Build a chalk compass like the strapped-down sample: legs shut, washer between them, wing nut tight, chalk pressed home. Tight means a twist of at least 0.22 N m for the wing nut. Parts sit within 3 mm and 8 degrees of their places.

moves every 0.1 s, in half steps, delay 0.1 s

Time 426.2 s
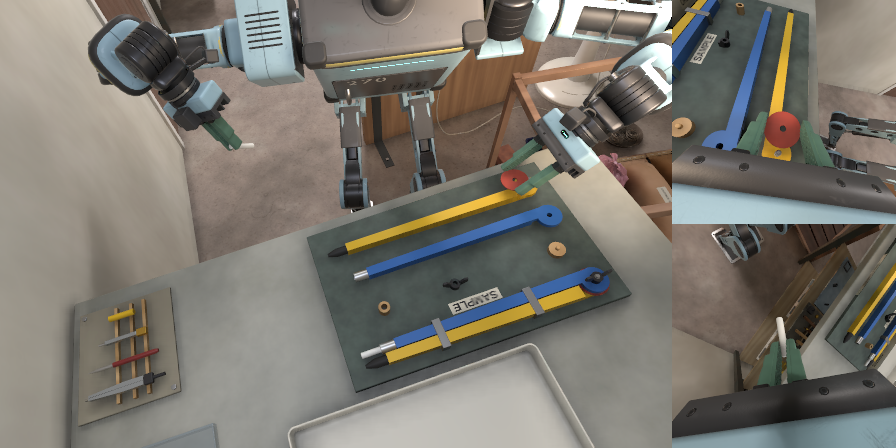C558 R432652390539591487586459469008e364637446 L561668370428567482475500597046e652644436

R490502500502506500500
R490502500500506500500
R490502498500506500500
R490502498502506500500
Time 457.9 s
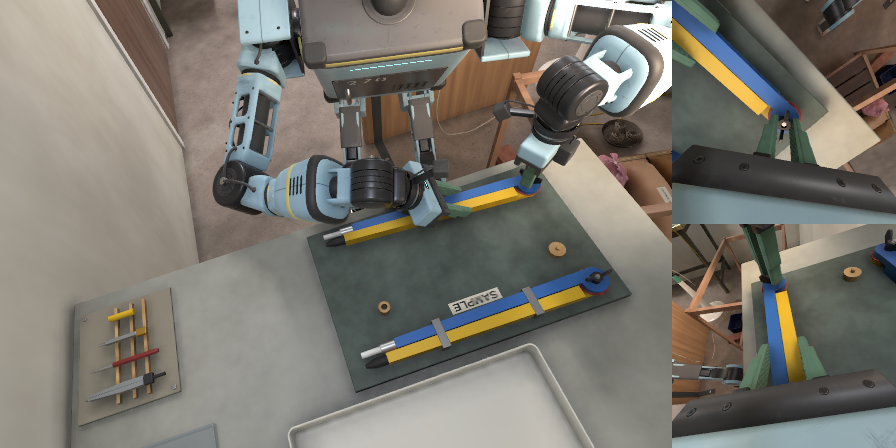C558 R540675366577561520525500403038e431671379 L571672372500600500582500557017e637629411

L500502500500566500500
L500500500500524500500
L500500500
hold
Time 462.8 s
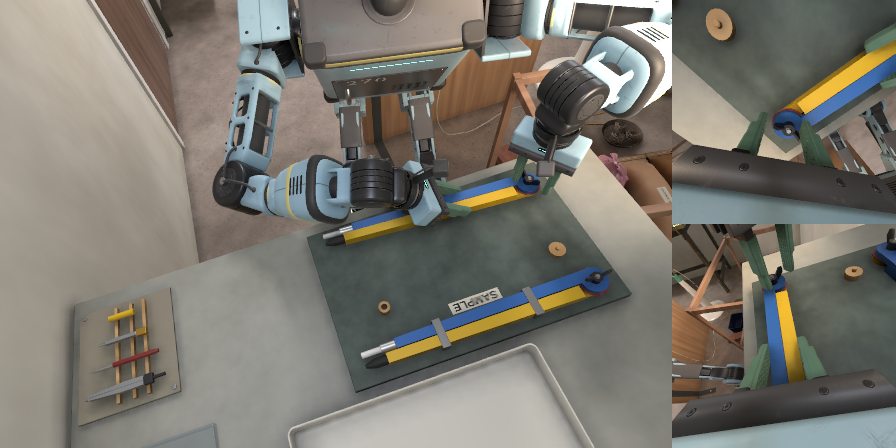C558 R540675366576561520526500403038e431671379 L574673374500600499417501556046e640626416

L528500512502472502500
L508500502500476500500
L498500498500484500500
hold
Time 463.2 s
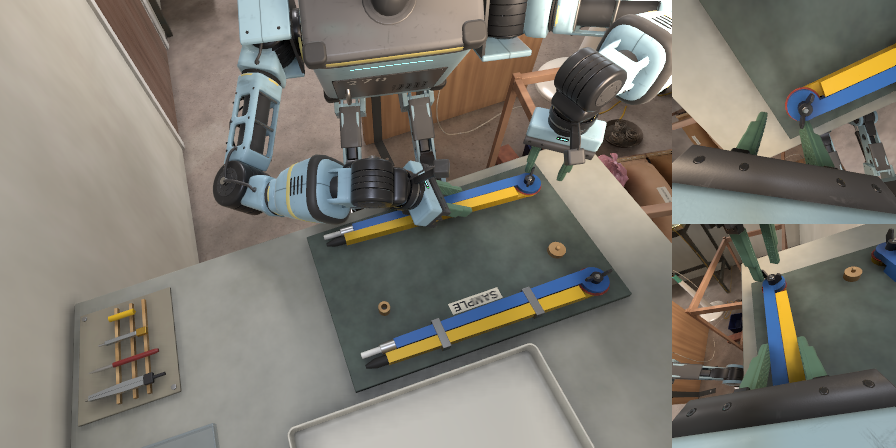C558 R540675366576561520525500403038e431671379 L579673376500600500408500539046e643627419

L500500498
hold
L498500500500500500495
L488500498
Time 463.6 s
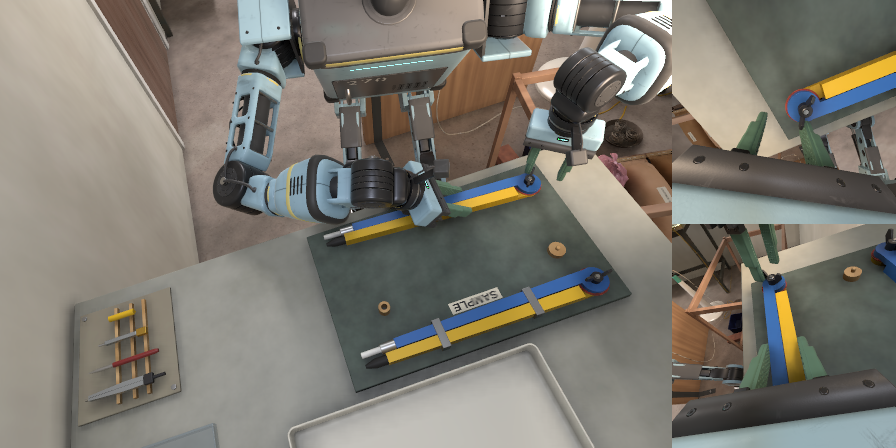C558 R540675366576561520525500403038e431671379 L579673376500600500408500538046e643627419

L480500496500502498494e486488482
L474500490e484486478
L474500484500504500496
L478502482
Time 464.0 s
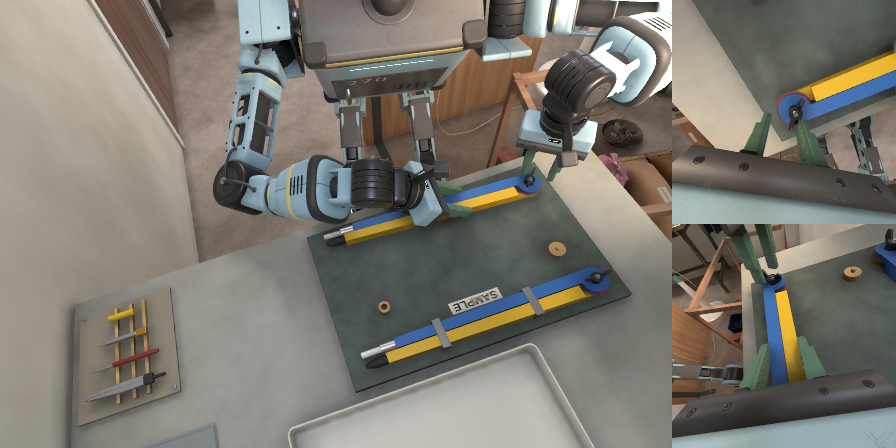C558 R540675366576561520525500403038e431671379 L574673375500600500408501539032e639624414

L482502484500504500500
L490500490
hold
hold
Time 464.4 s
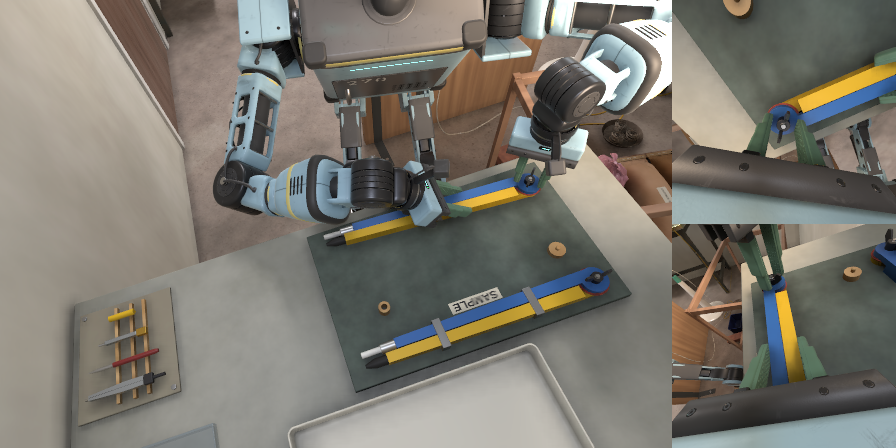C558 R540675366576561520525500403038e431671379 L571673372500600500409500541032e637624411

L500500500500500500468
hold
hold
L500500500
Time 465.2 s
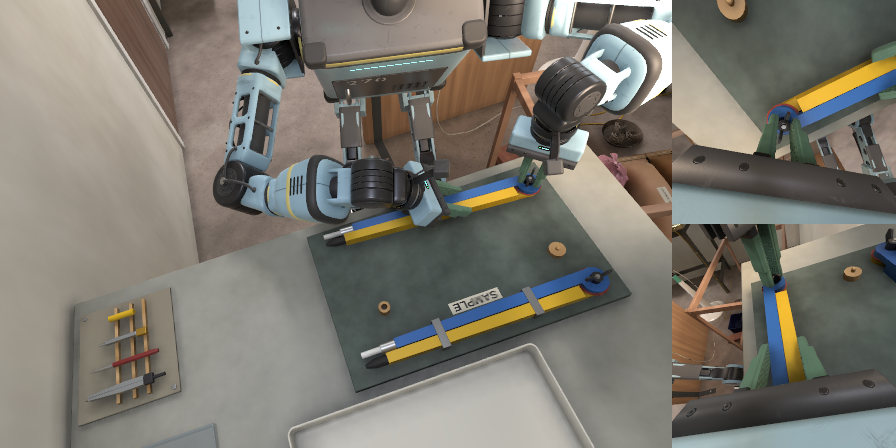C558 R540675366576561520525500403038e431671379 L571673372500600500417500555017e637625411

L502500498500576500500
L500500498498574500500
L500500500498574500500
L502500500500574498500
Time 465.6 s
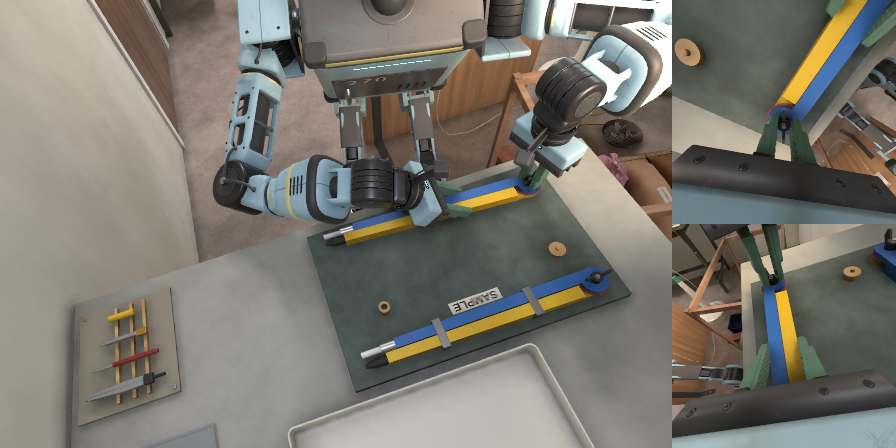C558 R540675366576561520525500403038e431671379 L571673372500600500458500591017e637627411

L502500500500576498500e500500500
L500500500500576498500
L500500500500570500500
L500500498500546500500
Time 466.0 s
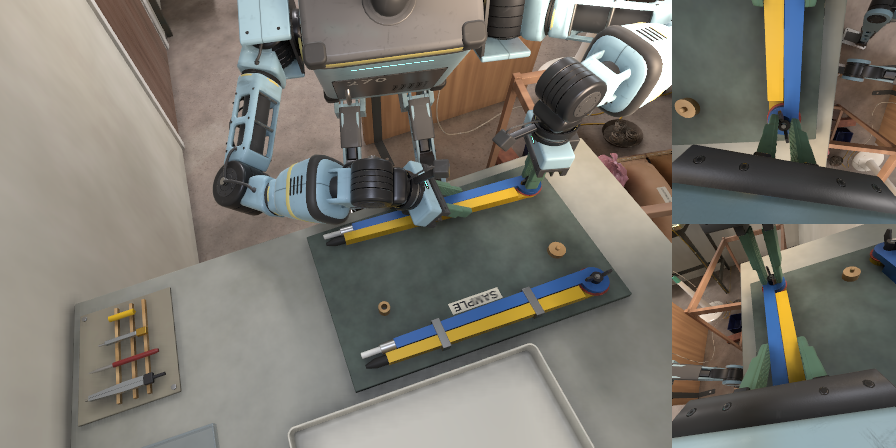C558 R540675366577561520525500403038e431671379 L571673372500600500511500599017e637627411

hold
hold
hold
L500500500498524500500
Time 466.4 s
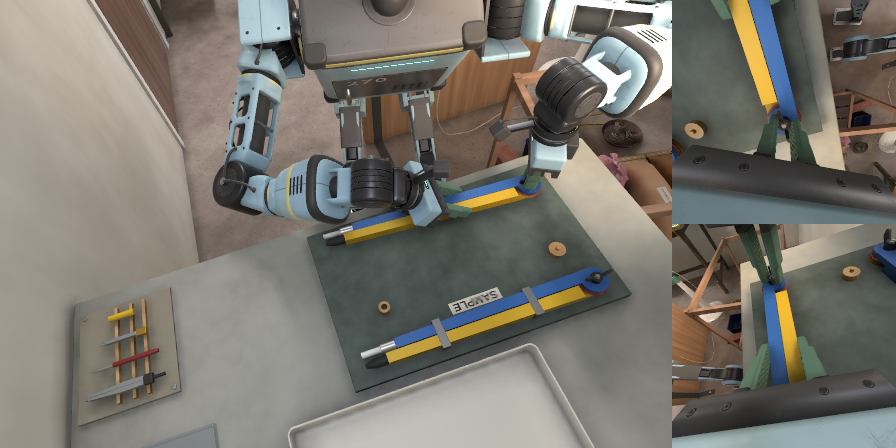C558 R540675366577561519525500403038e431671379 L571673372500600500524500597017e637628411

L500500500498544500500
L500500500500534500500
L500500500500514500500
hold
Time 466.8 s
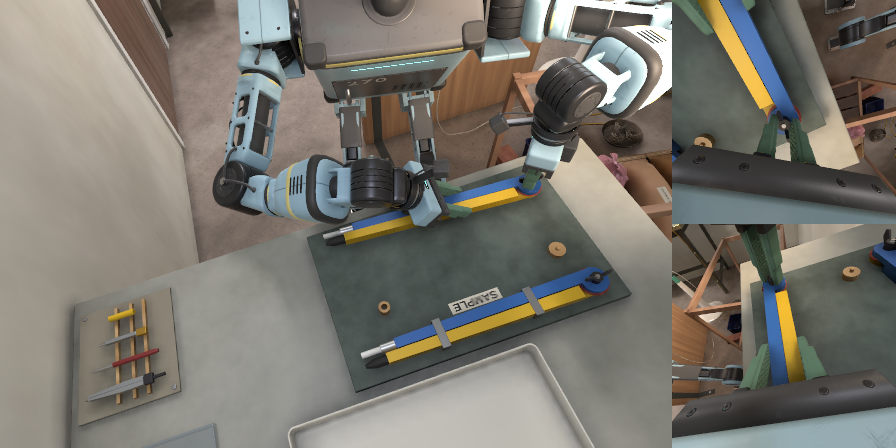C558 R540675366577561519525500403038e431671379 L571673372500600500543500590017e637629410

hold
R500502500500498500518 L500500500500502500523
hold
hold
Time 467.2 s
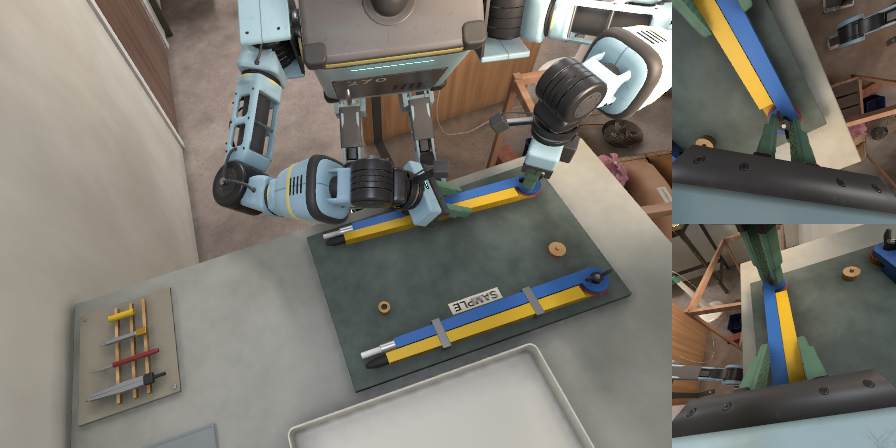C558 R540675366577561520525500403051e431672379 L571673372500600500544500590029e637629410

R500500502
R500490500 L500492500
R500476500 L500478500
R498458506 L500460504e500476506
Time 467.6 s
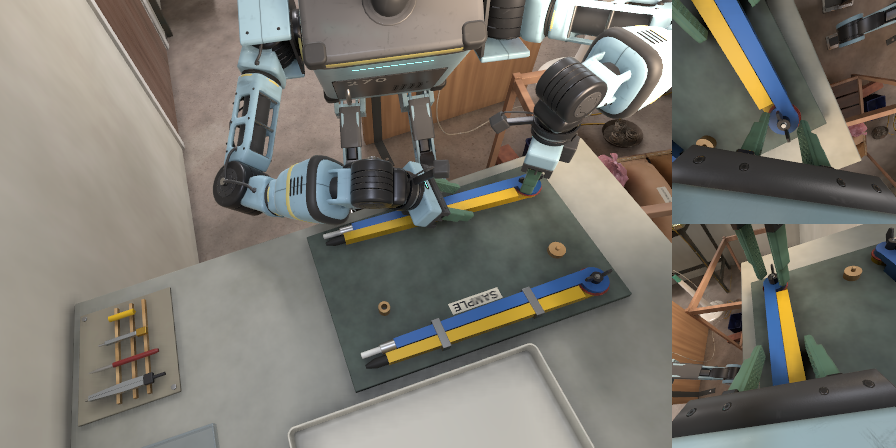C558 R540674366576561520525500403056e431670379 L571672372500600500545500590040e637628410

R492444518 L498446512
R484442540 L498442532
R477452564 L497446556
R473460576 L497452568
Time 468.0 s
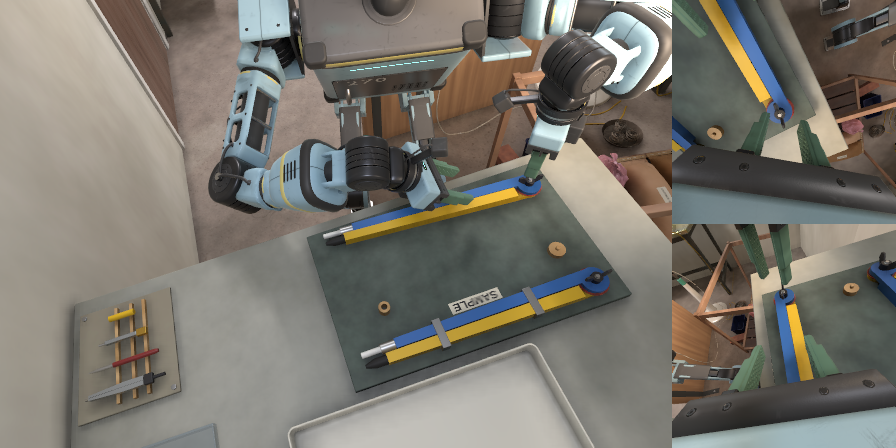C558 R538663372576561520525500403056e429665378 L571660377500600500545500590040e638622413

R473468574 L497458568
R479474562 L499466556
R485480544 L498476540e506482518
R492488526 L498486524
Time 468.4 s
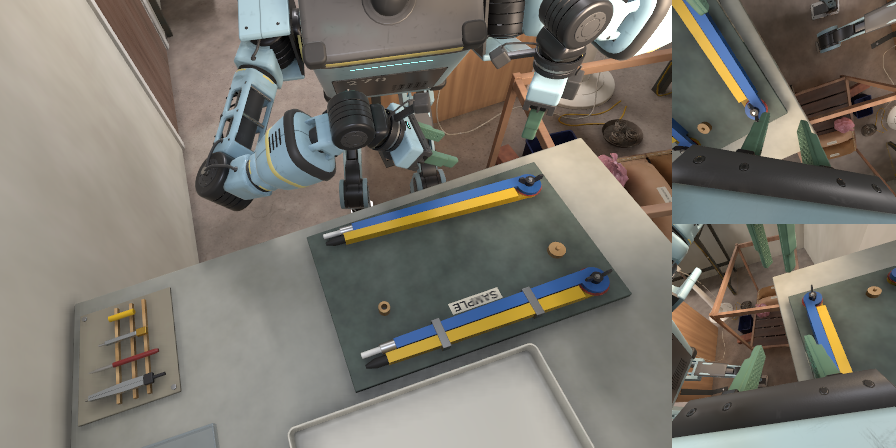C558 R532656387576561520525500403056e424663378 L570652390500600500544500590040e639618418

hold
R500500502
hold
hold
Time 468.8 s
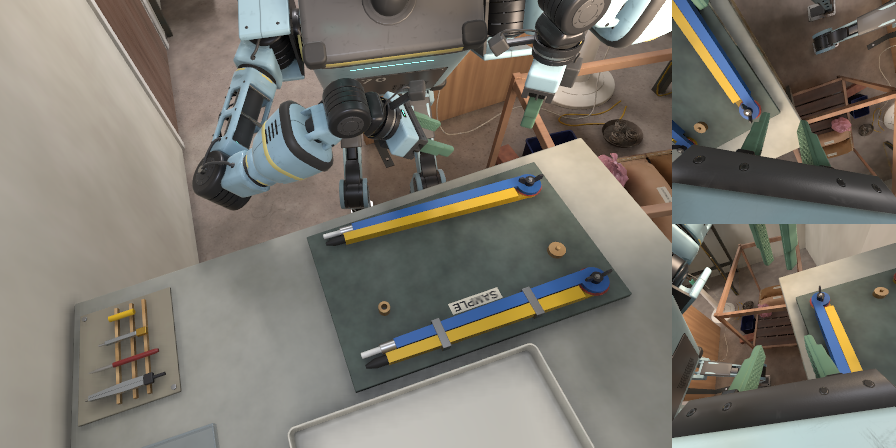C558 R532655389576561520525500403056e424662378 L570650392500600500544500590040e639618418

hold
hold
hold
hold
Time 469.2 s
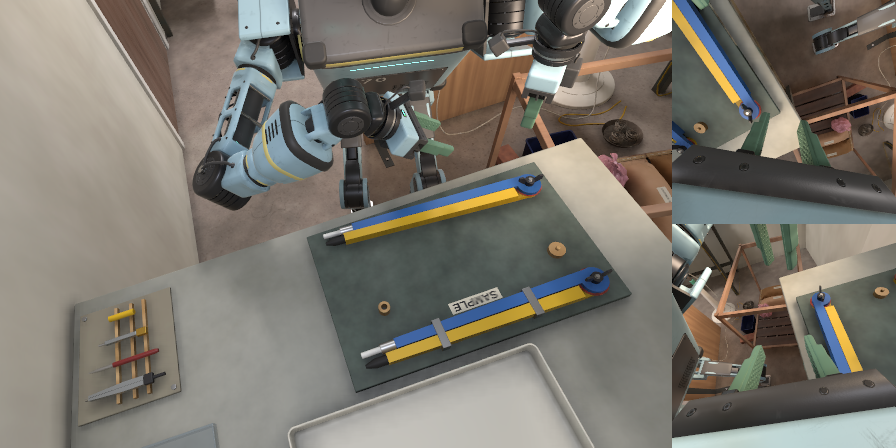C558 R532655389576561520525500403056e424662378 L570650392500600500544500590040e639618418

hold
hold
hold
hold
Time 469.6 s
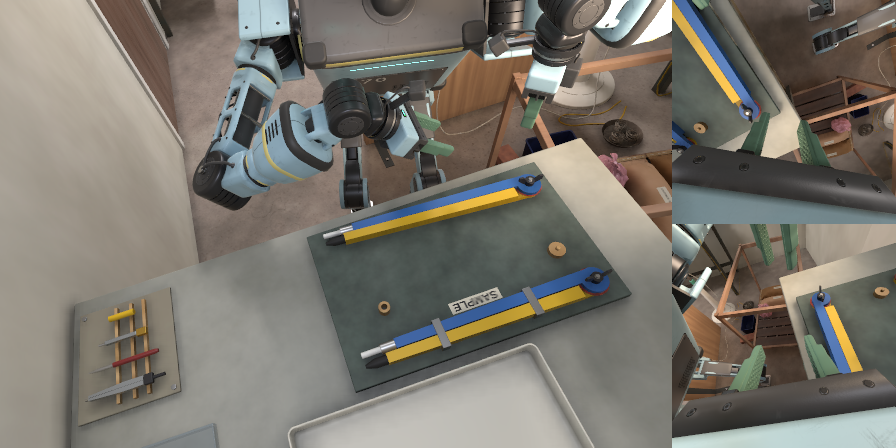C558 R532655389576561520525500403056e424662378 L570650392500600500544500590040e639618418

done
